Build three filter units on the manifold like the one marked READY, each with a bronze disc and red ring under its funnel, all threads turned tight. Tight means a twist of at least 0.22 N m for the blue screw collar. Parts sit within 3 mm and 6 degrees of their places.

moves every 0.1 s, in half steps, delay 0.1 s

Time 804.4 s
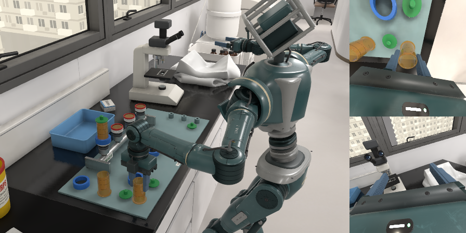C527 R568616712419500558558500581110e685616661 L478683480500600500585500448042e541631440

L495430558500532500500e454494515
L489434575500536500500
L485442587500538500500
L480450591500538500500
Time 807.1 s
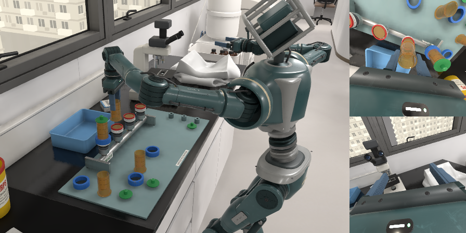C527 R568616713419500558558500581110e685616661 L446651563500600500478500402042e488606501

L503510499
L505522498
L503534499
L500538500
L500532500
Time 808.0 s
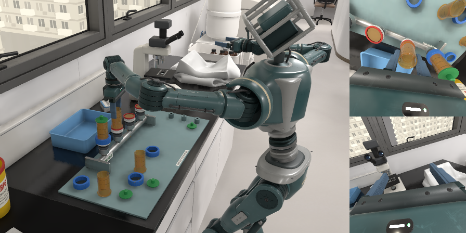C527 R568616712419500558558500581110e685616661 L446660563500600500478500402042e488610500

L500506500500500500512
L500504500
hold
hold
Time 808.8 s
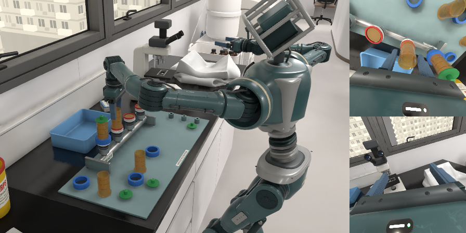C527 R568616713419500558558500581110e685616661 L446660563500600500478500402054e488610500

L500462500
L502446496
L506438488500500500505
L514448460500498500500
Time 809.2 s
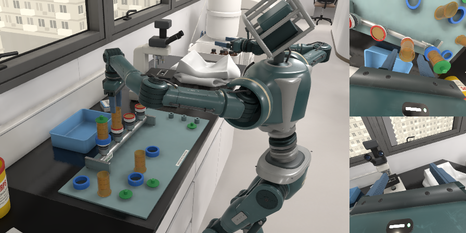C527 R568617713419500558558500581110e685616661 L447651562500600500478500402054e488607500

L522468430
L524494409500496500500
L521514401
L517530396498498499500
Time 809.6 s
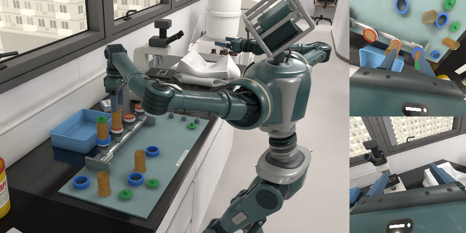C527 R568616712419500558558500581110e685616661 L451646547499600500481500402059e491606488

L512536398498498499500
L506544400500496500500
L502548400500496500500
L496552402498496499500
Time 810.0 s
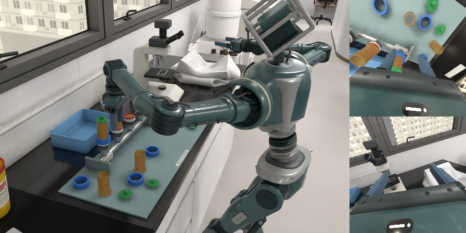C527 R568616713419500558558500581110e685616661 L453654525499600500483500402059e500613470

L492554406
L486556410500496500500
L481554414
L478550424500496500500
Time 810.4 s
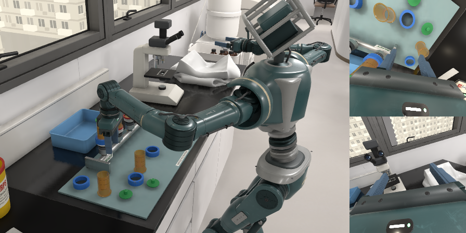C527 R568616712419500558558500581110e685616661 L450667502500600500485500401059e510620457

L478546437
L481536454
L486526470
L492516485
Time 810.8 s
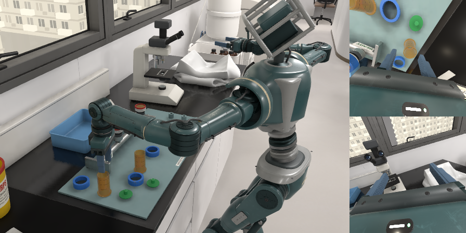C527 R568616712419500558558500581110e685616661 L446675492500600500486500401059e512621455

L496508494
hold
hold
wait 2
L497512501
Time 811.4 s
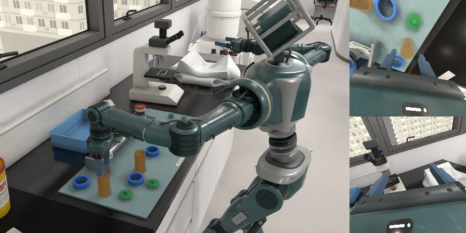C527 R568616713419500558558500581110e685616661 L446676491500600500486500401059e512622455

L495526502500498500500
L495544502
L497554501
L500546500
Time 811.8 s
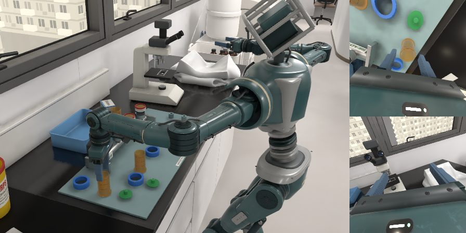C527 R568616713419500558558500581110e685616661 L445683491500600500487500401059e511622456

L500530500
L500514500
L500504500
hold
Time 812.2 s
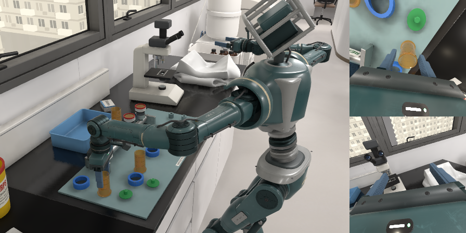C527 R568616713419500558558500581110e685616661 L445689491500600500487500401059e511622456

L500500500500500500480
hold
hold
hold
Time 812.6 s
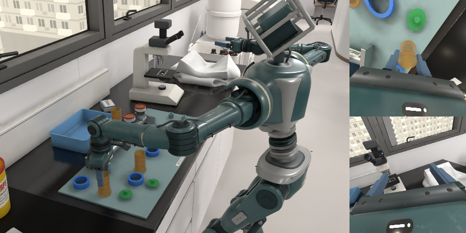C527 R568616713419500558558500581110e685616661 L445689491500600500487500401042e511622456

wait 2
L500498500500500500496
L500492500
L502478501
L508464506500502500500
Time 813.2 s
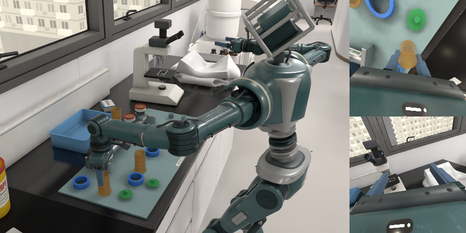C527 R568616713419500558558500581110e685616661 L445687491500600500487500401041e511622456

L520448517
L536436532500502500500
L550434548
L558440563501502498500
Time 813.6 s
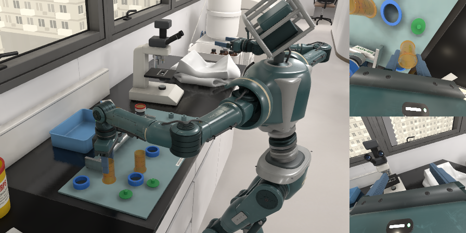C527 R568616712419500558558500581110e685616661 L451676496499600500486500401041e513622454

L556446576
L551452585501504498500
L545458593
L539462596
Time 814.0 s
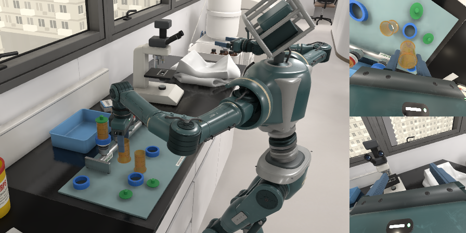C527 R568616712419500558558500581110e685616661 L462665513500600500484500401041e512621455

L529464598498502499500
L521466600e448474563
L512470605501504498500e448470570
L504472606e452468577
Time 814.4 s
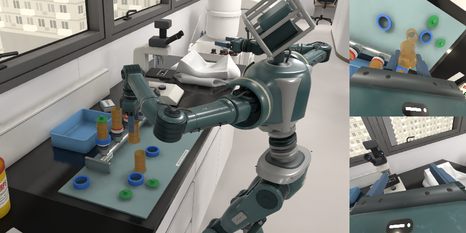C527 R568616713419500558558500581110e685616661 L468656537500600499482499402041e499615470

L497476606
L491478605502502501500
L484482606
L476484604500502500500
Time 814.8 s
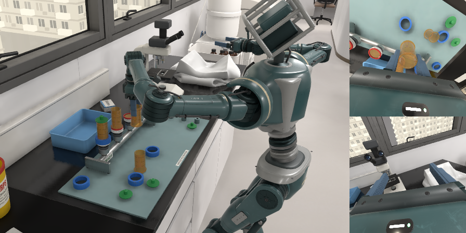C527 R568616713419500558558500581110e685616661 L467652557500600500481500402041e492611485

L470486602500504500500
L466490597
L465496586
L465502572501502503500
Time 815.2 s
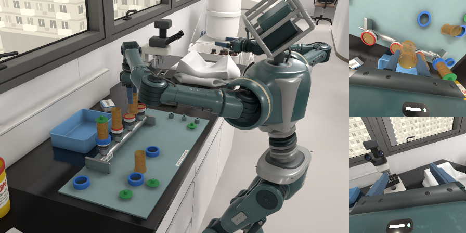C527 R568617713419500558558500581110e685616661 L460649581501600500479500402041e487607512

L472506551
L481510533
L490510515
L495508504
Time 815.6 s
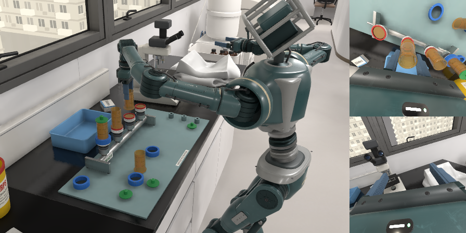C527 R568617713419500558558500581110e685616661 L456651589500600500478500402041e487608521

hold
L498500499
hold
hold
hold
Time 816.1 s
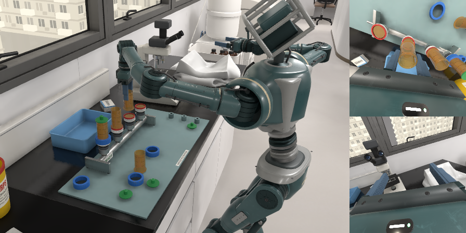C527 R568616713419500558558500581110e685616661 L455651589500600500478500402041e487608522

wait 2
L501510498
L502522496
L502534496
L501540498
L500534500
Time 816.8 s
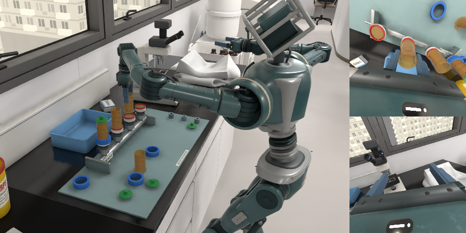C527 R568616712419500558558500581110e685616661 L456655588500600500478500402041e487610520

L500522500
L502510501
hold
L499506502
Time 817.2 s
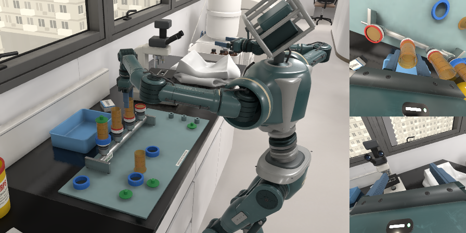C527 R568616712419500558558500581110e685616661 L456660588499600500478500402041e486612520

hold
hold
L500504500501500498512
L500502500
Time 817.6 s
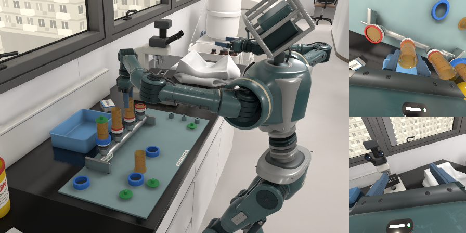C527 R568616712419500558558500581110e685616661 L456660588499600500478499402041e486612520

L500498500
L499490502
L500478500
L500466500
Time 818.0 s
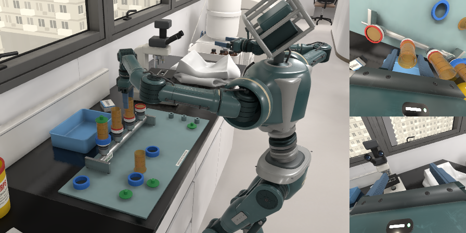C527 R568616712419500558558500581110e685616661 L456660588500600500478500402053e486612520

L501448498
L504436493500500500505
L510438467e504468471
L515452440e504474439
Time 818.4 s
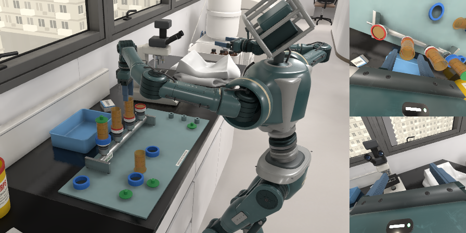C527 R568616713419500558558500581110e685616661 L456649588500600500479500402058e487608521

L521480419
L526504405
L528522402
L526532401
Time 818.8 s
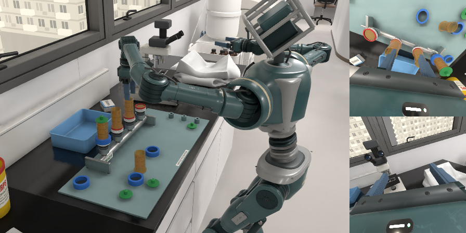C527 R568616713419500558558500581110e685616661 L460644572500600500479500402058e488605504

L527540404
L525546407
L524550409
L524554413
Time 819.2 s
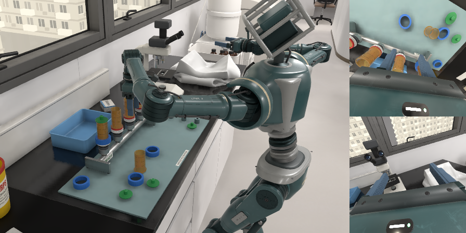C527 R568616713419500558558500581110e685616661 L465652551500600500479500402058e493612482

L522560417
L520564425
L517562441
L512558459
